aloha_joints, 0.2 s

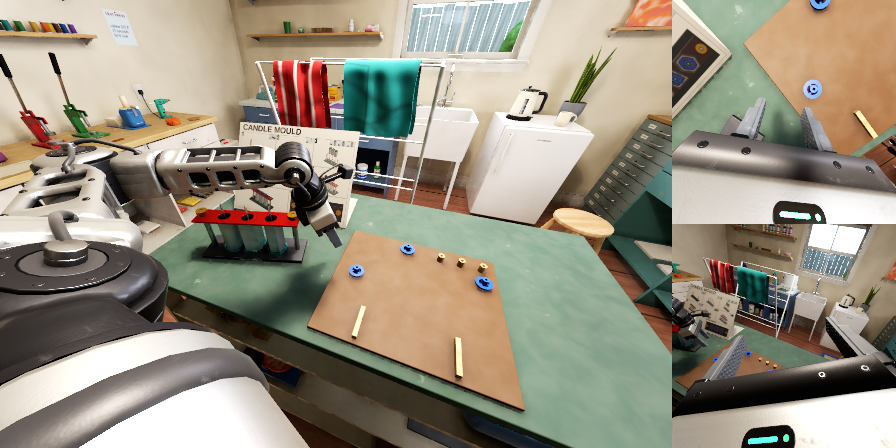R joints 52 57 -2 138 -102 63 2, 394 -161 457, 74 66 -7, 63 -66 40, 110. L joints 61 84 -65 123 -105 68 9, 414 336 116, 38 -8 -92, -50 -86 -13, 50. Torso joints 437. Base. Head 41 38. Camera 105 57 464, 60 52 -61, 66 -75 0
[1.071, 1.470, -1.131, 2.148, -1.828, 1.190, 0.151, 0.45, 0.903, 0.991, -0.037, 2.404, -1.776, 1.102, 0.043, 1.00, 0.437, 0.000, 0.000, 0.000, 0.719, 0.656]

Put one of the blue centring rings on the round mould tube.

[1.036, 1.443, -1.154, 2.212, -1.982, 1.144, 0.419, 0.45, 0.903, 0.991, -0.036, 2.404, -1.775, 1.102, 0.043, 1.00, 0.437, 0.000, 0.000, 0.000, 0.717, 0.656]
